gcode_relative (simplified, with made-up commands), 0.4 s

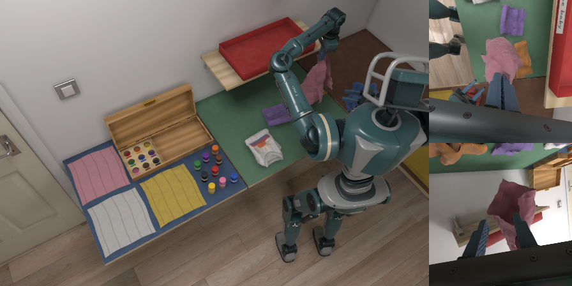R 420 -122 233, 53 81 -24, -84 55 -1, 41. L 477 52 460, 0 1 -100, 100 2 0, 2. Base. Camera -598 735 1570, 53 -10 -84, -17 -99 2

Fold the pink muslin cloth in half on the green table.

T2 G91 G1 X0.0 Y0.0 Z0.0 A0.0 B0.0 C0.0 S0.0
